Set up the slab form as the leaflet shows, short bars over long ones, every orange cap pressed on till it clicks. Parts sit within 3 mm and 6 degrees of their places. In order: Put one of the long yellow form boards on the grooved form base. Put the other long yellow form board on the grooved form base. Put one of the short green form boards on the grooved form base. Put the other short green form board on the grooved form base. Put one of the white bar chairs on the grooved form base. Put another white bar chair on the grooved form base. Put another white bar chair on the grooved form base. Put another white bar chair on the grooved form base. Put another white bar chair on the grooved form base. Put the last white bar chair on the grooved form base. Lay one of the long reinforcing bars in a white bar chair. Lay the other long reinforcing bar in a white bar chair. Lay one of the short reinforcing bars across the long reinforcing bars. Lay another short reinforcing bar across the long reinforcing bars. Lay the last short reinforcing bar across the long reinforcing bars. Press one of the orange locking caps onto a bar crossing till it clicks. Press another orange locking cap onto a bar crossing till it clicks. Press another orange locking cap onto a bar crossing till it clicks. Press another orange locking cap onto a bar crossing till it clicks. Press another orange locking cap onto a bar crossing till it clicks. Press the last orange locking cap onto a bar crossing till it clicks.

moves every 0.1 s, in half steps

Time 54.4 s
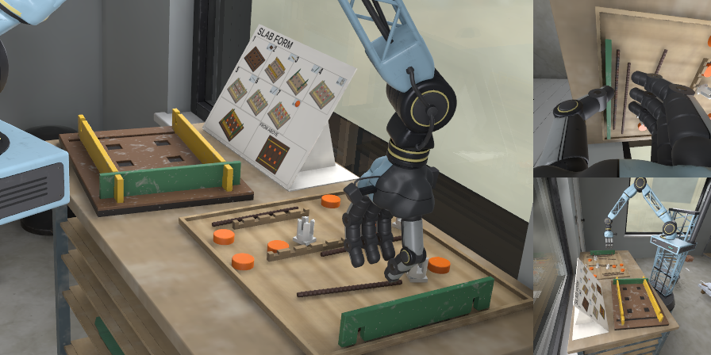C523 R557657547494599511452488587026t500474676i530523678m500523678r470524678e488499520

R526498467
R512500484
R503500495
hold
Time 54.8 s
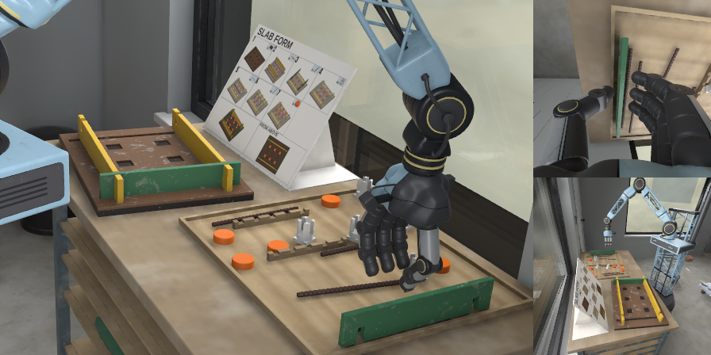C523 R560657543494599510452488587026t500474676i530523678m500523678r470524678e489501518

R500498500
hold
R500500500
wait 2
R515512510r500498499
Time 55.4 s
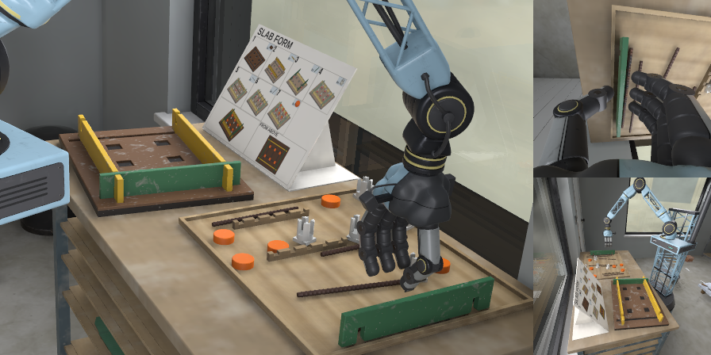C523 R561657543495599510452488587026t500474676i530523678m500523678r470524678e489501518

R530524524t500505499i500498500m500498500r500496499
R544536534t500501499i500500501m500500501r500499499
R549540538t500506498i500498499m500497499r500497499
R541532532498500499500t500499500i500500501m500500501r500501500
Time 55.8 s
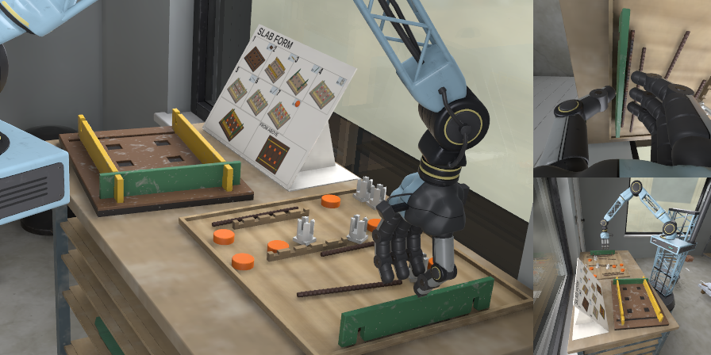C523 R569664549494599510452488587023t500477675i530523678m500522678r470521677e497509522

R528522523t500499501i500499500m500501500
R513510512i500501500m500501500r500502501
R505504503
hold
